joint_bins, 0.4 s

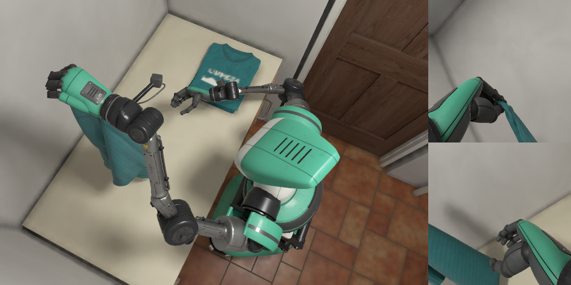R joints 21 54 -8 138 44 -43 105, 497 -108 1084, 33 92 -22, 94 -35 -1, 38, tips 15 21 124, 21 74 126, 4 74 125, -12 75 122, -28 77 109. L joints 140 20 -55 56 42 -69 28, 590 157 1599, 86 0 -51, -51 2 -86, 0, tips 16 -47 123, 23 -55 127, 3 -46 125, -13 -47 122, -28 -49 109. Torso joints 213. Base. Camera 143 349 2187, 14 -33 -93, -90 -43 2

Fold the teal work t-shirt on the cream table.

145 115 111 129 107 114 142 106 128 128 128 128 128 128 128 128 128 128 128 128 128 128 128 131 107 124 96 120 146 127 0 128 128 128 128 128 128 128 128 128 128 128 128 128 128 128 128 128 128 128
